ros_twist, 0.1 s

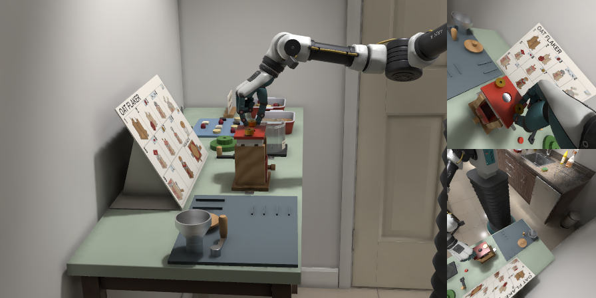R 476 -543 170, 0 0 -100, 99 14 0, 8, tips 15 30 124, 15 64 126, 6 43 73, -10 40 65, -21 39 58. Base. Camera 728 986 609, -10 -94 -32, -99 12 -4

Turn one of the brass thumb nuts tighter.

twist: {linear: {x: -0.002, y: 0.011, z: -0.002}, angular: {x: 0.02, y: 0.00, z: -0.64}}
gripper: {position: 0.000}
thumb: {thumb_x: 0.000, thumb_y: 0.000, thumb_z: 0.000}
index: {index_x: 0.000, index_y: 0.000, index_z: 0.000}
middle: {middle_x: 0.001, middle_y: 0.000, middle_z: -0.013}
ring: {ring_x: 0.000, ring_y: 0.000, ring_z: -0.012}
little: {little_x: 0.000, little_y: 0.000, little_z: 0.000}
cmd_vel: {linear: {x: 0.000, y: 0.000}, angular: {z: 0.00}}
